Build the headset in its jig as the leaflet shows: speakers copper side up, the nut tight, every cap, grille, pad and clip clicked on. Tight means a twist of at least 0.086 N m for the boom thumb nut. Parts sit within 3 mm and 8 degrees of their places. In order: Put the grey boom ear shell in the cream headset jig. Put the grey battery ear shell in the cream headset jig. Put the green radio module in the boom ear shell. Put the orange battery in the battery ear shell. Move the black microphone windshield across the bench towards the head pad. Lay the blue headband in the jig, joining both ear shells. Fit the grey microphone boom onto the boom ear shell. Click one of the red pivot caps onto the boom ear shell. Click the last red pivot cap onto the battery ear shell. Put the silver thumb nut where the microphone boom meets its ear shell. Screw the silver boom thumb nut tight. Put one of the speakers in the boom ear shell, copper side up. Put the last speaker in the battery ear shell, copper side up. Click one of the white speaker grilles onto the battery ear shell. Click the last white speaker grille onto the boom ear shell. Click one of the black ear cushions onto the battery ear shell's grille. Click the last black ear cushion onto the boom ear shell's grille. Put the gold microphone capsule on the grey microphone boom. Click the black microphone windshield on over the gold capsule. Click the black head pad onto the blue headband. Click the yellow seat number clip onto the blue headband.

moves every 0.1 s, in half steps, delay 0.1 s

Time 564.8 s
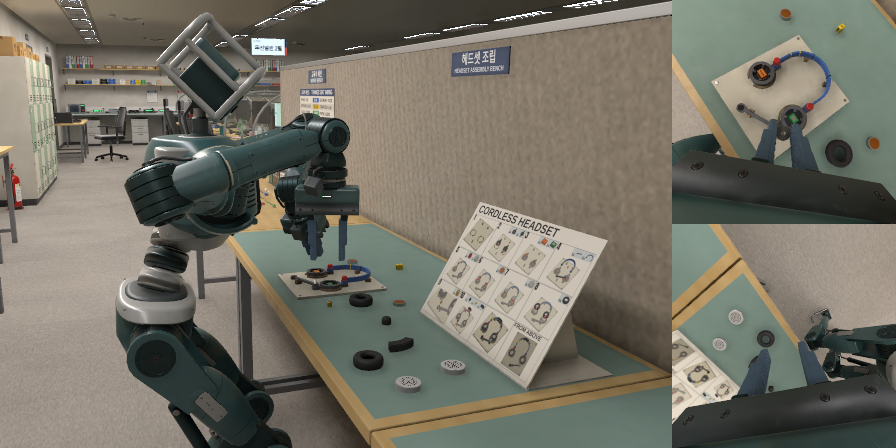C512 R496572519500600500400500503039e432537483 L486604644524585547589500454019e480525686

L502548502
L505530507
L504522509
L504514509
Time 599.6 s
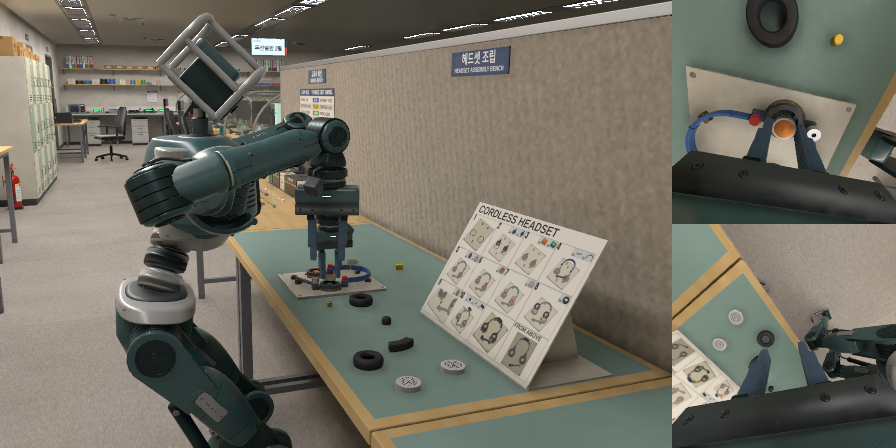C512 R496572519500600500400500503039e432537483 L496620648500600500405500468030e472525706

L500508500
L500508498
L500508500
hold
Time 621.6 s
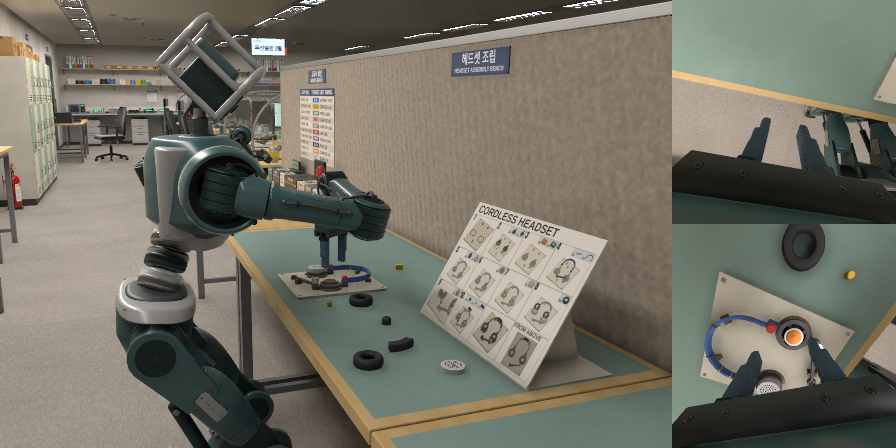C512 R499611648500600501441501419064e518565574 L426586732500600500531500405037e357559726

R556502376498532500500
R556502376498532502500
R556502378500532502500
R556502378500532500500
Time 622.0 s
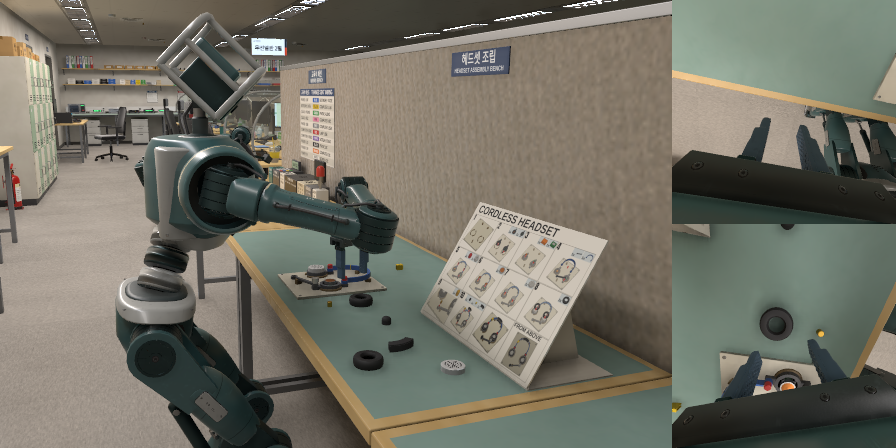C512 R511611622500600500423500436064e518565546 L426586732500600500531500405037e357559726

R556500378498532500500
R555500380498532500500
R555500380498532500500
R556500378498532500500
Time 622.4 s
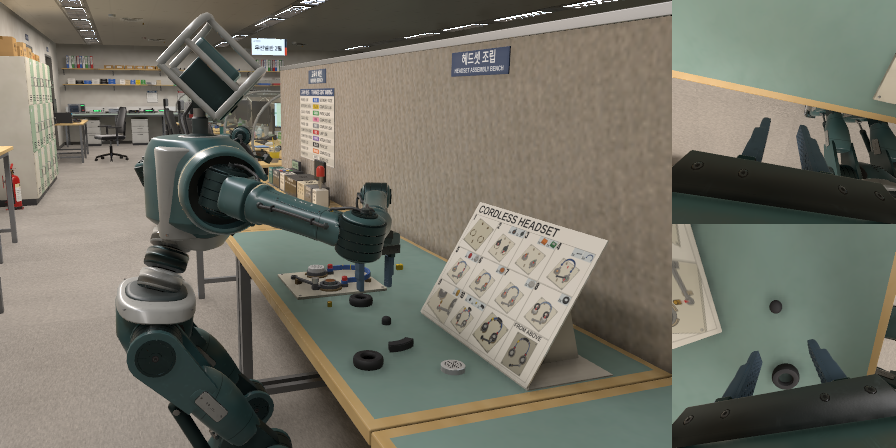C512 R524611596500600501410500456064e510562521 L426586732500600500531500405037e357559726

R553500380500532500500
R556500378500532500500
R556500378498532500500
R555500380498532500500
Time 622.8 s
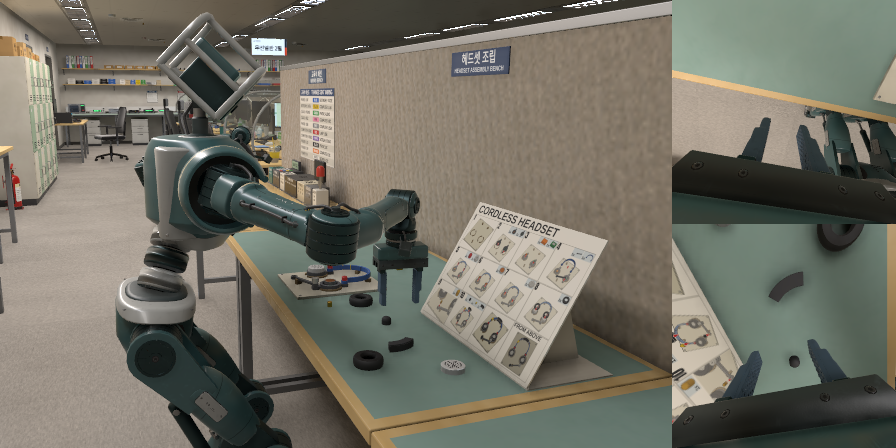C512 R536611569500600501402500479064e497558504 L426586732500600500531500405037e357559726

R555500380500532500500
R555502380500532500500
R555510380498532500500
R550524389498530500500
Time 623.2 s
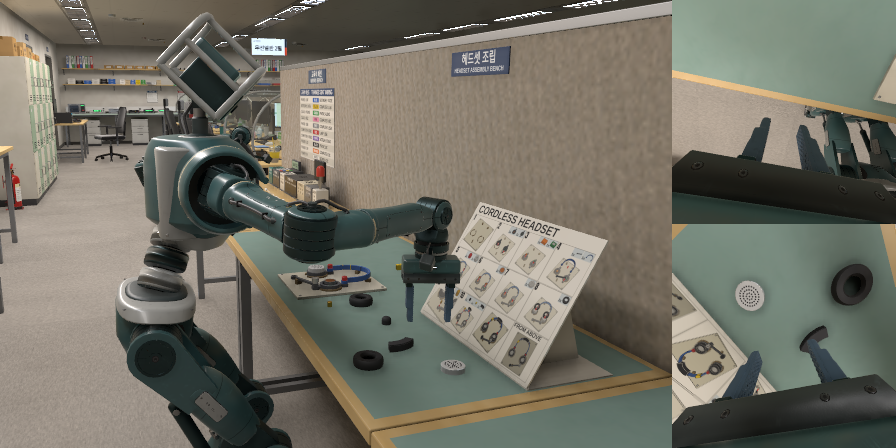C512 R548611543500600501400500503064e489555497 L426586732500600500531500405037e357559726

R535538425498522500500
R517548465498514498500
R506542491
R502526500
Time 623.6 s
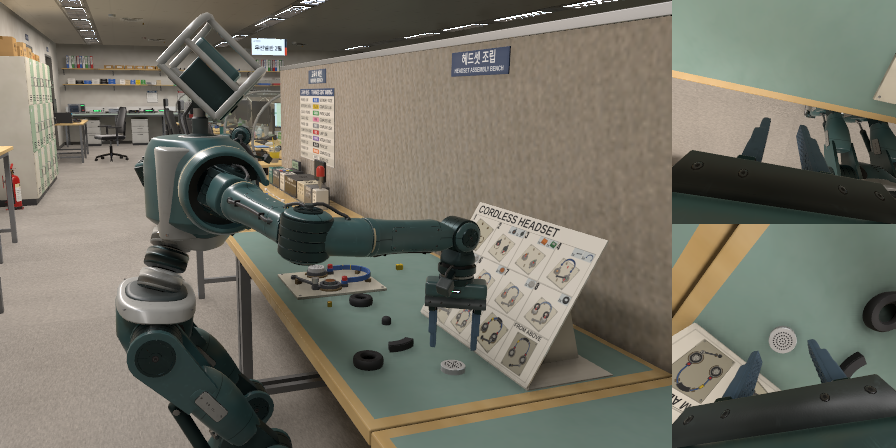C512 R556619527500600500402500520064e487556496 L426586732500600500531500405037e357559726

R500514502500500500500
R500508502
hold
hold
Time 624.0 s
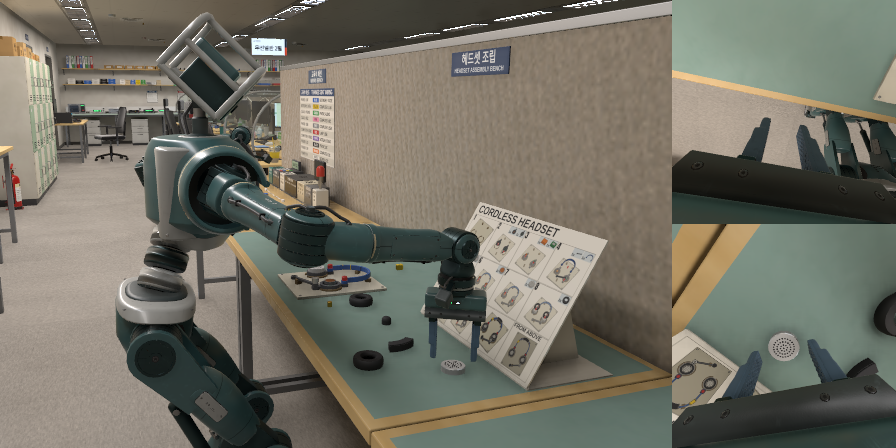C512 R556623527500600500402500521064e488557496 L426586732500600500531500405037e357559726

hold
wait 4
R500514500
R502528500
R502528500
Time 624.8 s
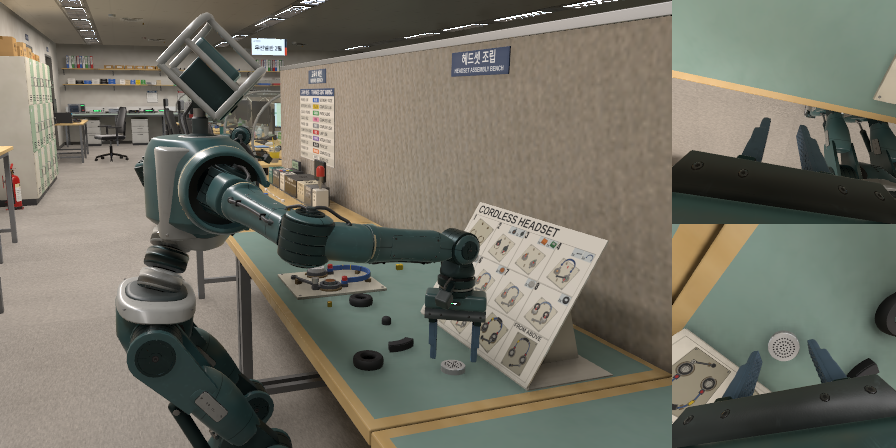C512 R556624527500600500402500521064e488557496 L426586732500600500531500405037e357559726

R500520500
hold
R500504500
hold
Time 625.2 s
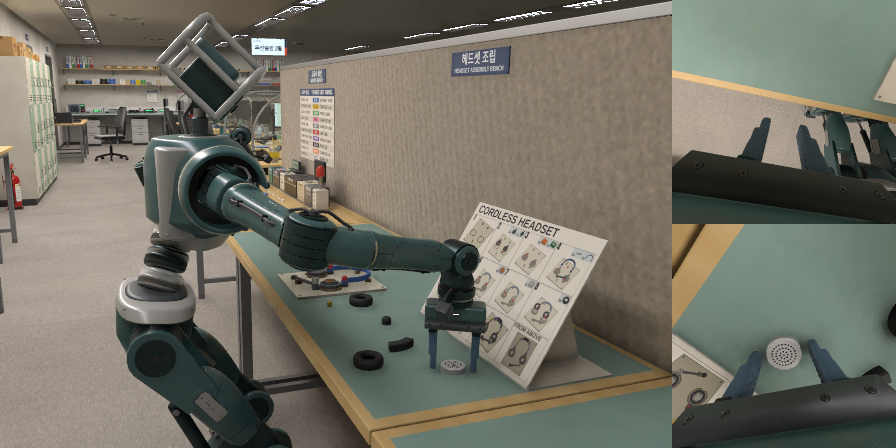C512 R556628527500600500402500520064e488558497 L426586732500600500531500405037e357559726

R500500500500500500471
hold
hold
hold
